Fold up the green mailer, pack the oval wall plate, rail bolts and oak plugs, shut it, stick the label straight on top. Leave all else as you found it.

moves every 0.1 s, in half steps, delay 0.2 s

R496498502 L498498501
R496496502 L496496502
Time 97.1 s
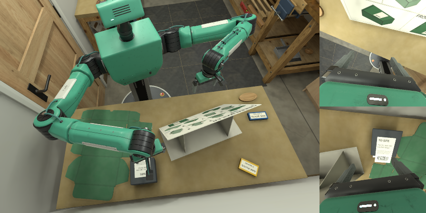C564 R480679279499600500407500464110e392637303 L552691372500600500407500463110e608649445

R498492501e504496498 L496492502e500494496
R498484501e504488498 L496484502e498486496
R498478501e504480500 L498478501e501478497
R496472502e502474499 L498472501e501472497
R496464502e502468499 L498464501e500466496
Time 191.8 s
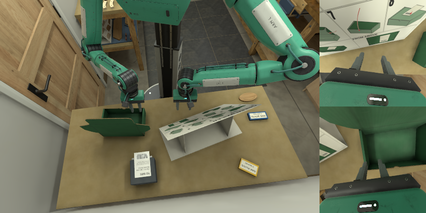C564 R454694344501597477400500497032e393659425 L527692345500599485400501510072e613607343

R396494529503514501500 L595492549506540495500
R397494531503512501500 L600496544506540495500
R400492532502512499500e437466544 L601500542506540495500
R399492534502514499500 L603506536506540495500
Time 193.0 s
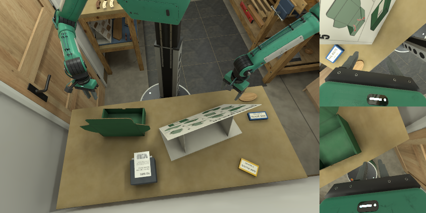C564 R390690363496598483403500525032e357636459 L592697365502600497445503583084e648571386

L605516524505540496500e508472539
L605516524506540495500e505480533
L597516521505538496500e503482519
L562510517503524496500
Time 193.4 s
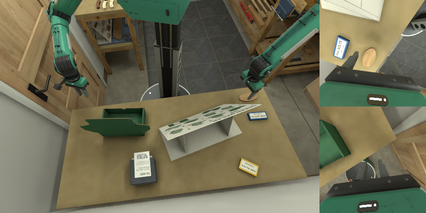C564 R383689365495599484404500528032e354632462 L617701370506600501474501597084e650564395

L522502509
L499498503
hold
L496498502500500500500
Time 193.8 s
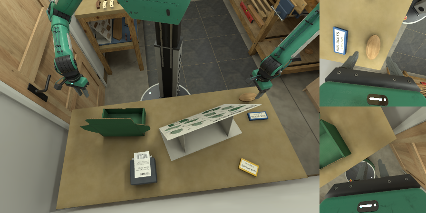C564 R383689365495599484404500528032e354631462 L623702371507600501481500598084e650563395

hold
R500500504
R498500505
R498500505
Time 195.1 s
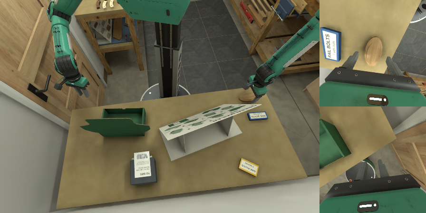C564 R383689366495599484404500528032e354631463 L624718371506600502483500599084e647574383

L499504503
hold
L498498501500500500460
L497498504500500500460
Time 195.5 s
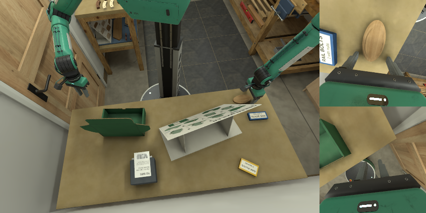C564 R383689366495599484404500528032e354631463 L624720371507600501483500599084e646576382

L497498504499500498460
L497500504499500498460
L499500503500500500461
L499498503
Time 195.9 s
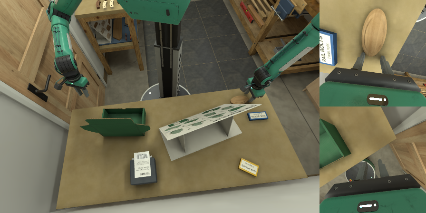C564 R383689366495599484404500528032e354631463 L624720371507600501483500598029e646576381

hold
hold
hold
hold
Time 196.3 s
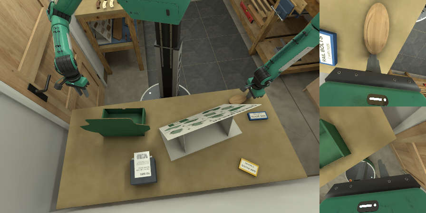C564 R383689366495599484404500528032e354631463 L624720371507600501483500599000e646576382

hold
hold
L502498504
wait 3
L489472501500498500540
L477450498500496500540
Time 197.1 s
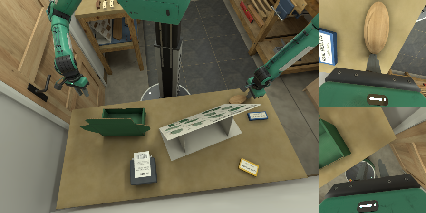C564 R383689366495599484404500528032e354631463 L624720372507600501483500599000e646576382

L456450493498492501540
L437466486498486501540
L429476483500484500539
L432478484500486500500
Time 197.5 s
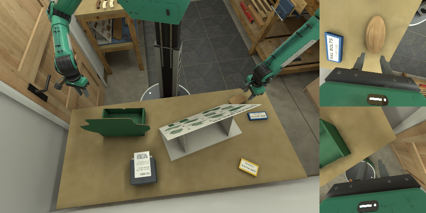C564 R383689366495598484404500528032e354631463 L616711370506600501477500597066e648571386

L456486493500492500500
hold
hold
hold
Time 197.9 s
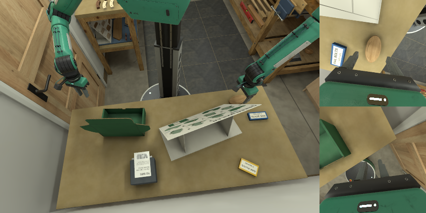C564 R383689366495599484404500528032e354631463 L607708367506600502470500595085e647573384

L501532502
L503562501499502498500
L500562500
L499538503
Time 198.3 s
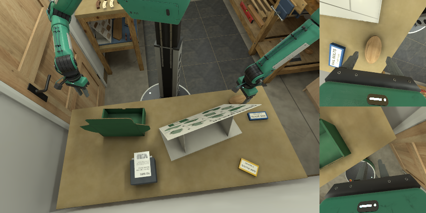C564 R383689366495598484404500528032e354631463 L607715367507600502471500596085e645577380

L500516504500500500500
hold
hold
L498498501500500500460
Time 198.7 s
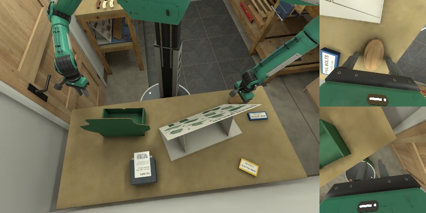C564 R383689366495598484404500528032e354631463 L608720367507600502471500596085e644581376

L498498501500500500460
L497498504500500500460
L497498504500500500460
L499500503500500500490
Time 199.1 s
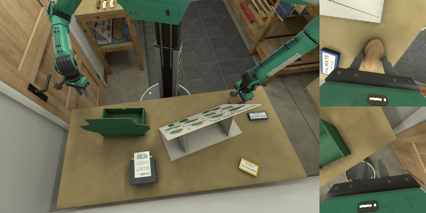C564 R383689366495599484404500528032e354631463 L607720367507600502471500596056e644581376

L499498503500500500490
L499498503499500498490
hold
L499500503500500500500
hold
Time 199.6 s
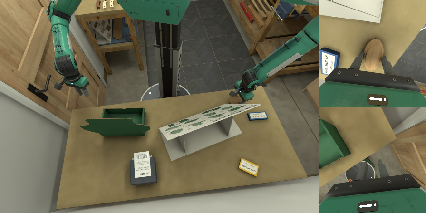C564 R383689366495599484404500528032e354631463 L607720367507600502471500596056e644582376

hold
L494454501
L483412502500496500500
L450410502498488501500
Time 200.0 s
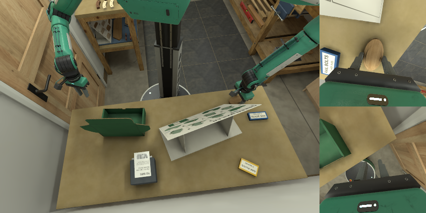C564 R383689366495599484404500528032e354631463 L607717367507600502471500596056e645579378

L416438501498482501500
L393460495498478501500
L386472494500476500500
L386478494500476500500
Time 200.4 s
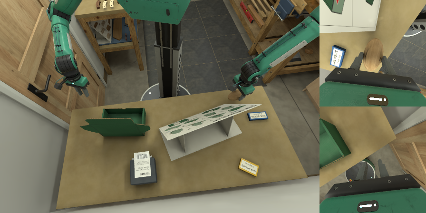C564 R383689366495598484404500528032e354631463 L593703367506600502460501592056e646575381

L387478497498476501500
L386478498498476501500
L387480497498476501500e453558427
L385480497499476503500
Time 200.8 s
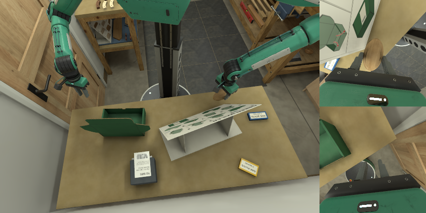C564 R383689366495599484404500528032e354631463 L569698366506600502444501583056e640587369

L386478496499476503500
L387478497498476501500
L387480497498476501500
L386482494498476501500e413560431
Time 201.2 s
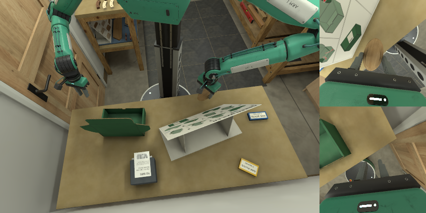C564 R383689366495599484404500528032e354631463 L548694365504600502432501573056e627600354

L387484489498476501500e406554435
L387486480498474501500e402550441
L389492474498474501500
L390498467498476501500
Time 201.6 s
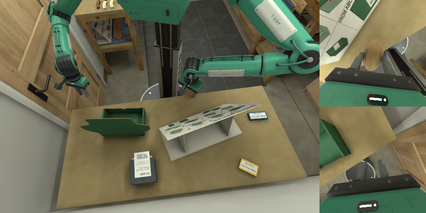C564 R383689366495599484404500528032e354631463 L522691362503600502418502558056e607612342

L394502461499476503500
L396504455499476503500
L397506453498476501500e408524472
L398506452498476501500e405518475
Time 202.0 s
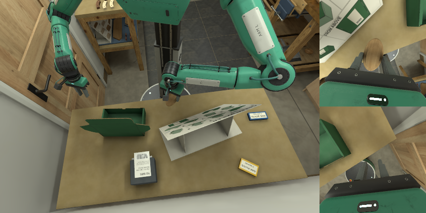C564 R383689366495599484404500528032e354631463 L499691354502600502409501542056e588621335

L397506450496476502500
L397508453496474502500
L398508452496474502500
L398506452498476501500
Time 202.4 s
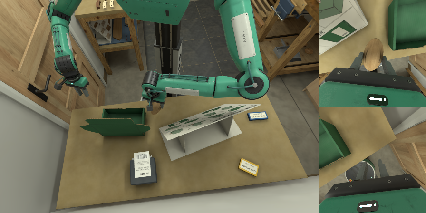C564 R383689366495599484404500528032e354631463 L480692345502600501404501527056e568625331

L397506450496476502500e403506497
L397506450497476504500e402502499
L405506453497478504500e408500503
L441504471498486501500
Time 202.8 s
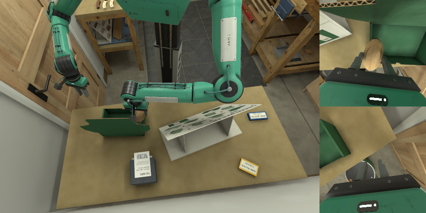C564 R383689366495599484404500528032e354631463 L458694335501600501400501509056e548627331

hold
hold
hold
hold
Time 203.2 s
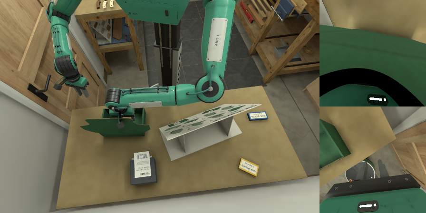C564 R383690366495599484404500528032e354631463 L448695329500600500400500501056e540627331

hold
L500500500
hold
hold
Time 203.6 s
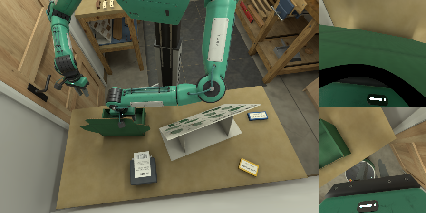C564 R383690366495599484404500528032e354631463 L448695329500600500400500501056e540627331

hold
L501538506
L501578506
L501598506498500501500
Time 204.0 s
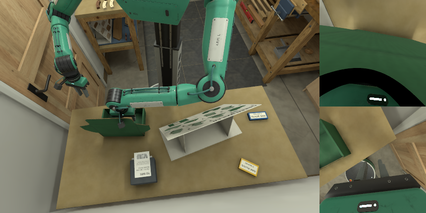C564 R383689366495598484404500528032e354631463 L448698329500600500400500501056e540628332

L499590503e482530527
L500570504e483520520
L501542502498500501514
L499516503
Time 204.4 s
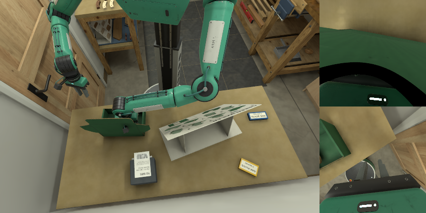C564 R383689366495599484404500528032e354631463 L448717330500600500400500501056e537635338

L501504502
hold
hold
hold
hold
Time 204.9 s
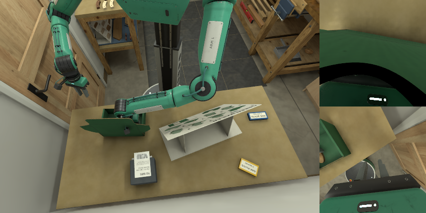C564 R383689366495599484404500528032e354631463 L448719330500600499400500501070e537635339

hold
L499498503
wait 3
L501452502
L502404504
L504382503e520458463
L513390509502502499503e523458464
L541412524502508499500
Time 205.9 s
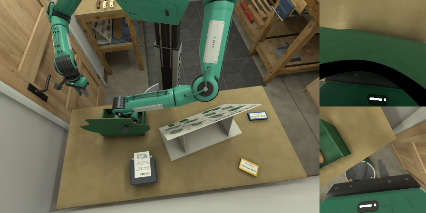C564 R383689366495599484404500528032e354631463 L448704330500600499400500501070e540631334

L575440539502516499500
L599460538502520499500
L609466531502520499500
L612468519501522497500e604468494
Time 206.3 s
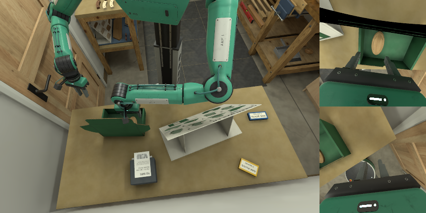C564 R383690366495599484404500528032e354631463 L461689336500600500401500510073e554626330

L612466510501522497500e605460495
L611464503501522497500e606456502
L612464501502522499500e609454509
L611464499502520499500
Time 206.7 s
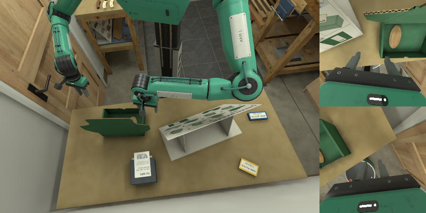C564 R383689366495599484404500528032e354631463 L482683338500600500403500523073e577618329

L612464501501520497500
L611464499501520497500
L609464500501522497500
L607464501502520499500
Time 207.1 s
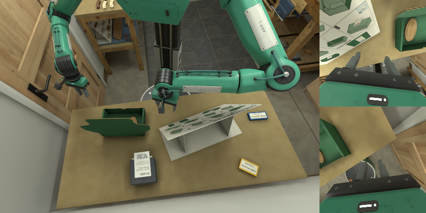C564 R383689366495599484404500528032e354631463 L508675337501600500408501540073e600608334

L609464500502520499500e598434554
L609464500501520497500e592432560
L609464500501522497500e587432569
L607466501501520497500
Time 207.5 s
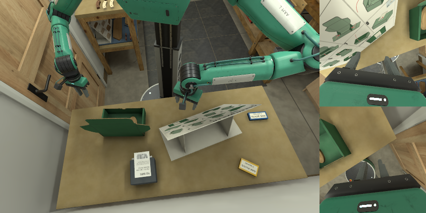C564 R383689366495599484404500528032e354631463 L531668335502600501415501553073e621595345

L606464499501520497500
L606464499502520499500
L607464501502520499500
L609464500499520498500
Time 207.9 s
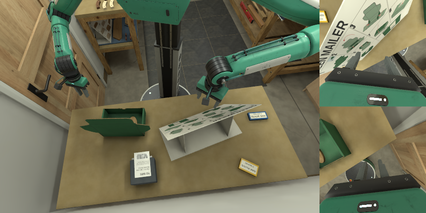C564 R383689366495599484404500528032e354631463 L551662335503600501423501564073e638581363

L606464499499520498500
L606464499501522497500
L606464499502522499500
L608464498500520500500
